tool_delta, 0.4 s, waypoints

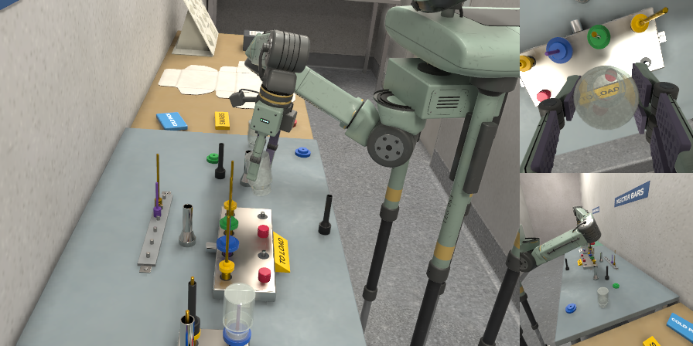R 33 516 993, -15 99 5, 30 -1 95, 49. Base. Camera 715, 3 47 88, 100 -7 0

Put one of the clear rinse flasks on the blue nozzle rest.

R523426510513520454498 B500500500
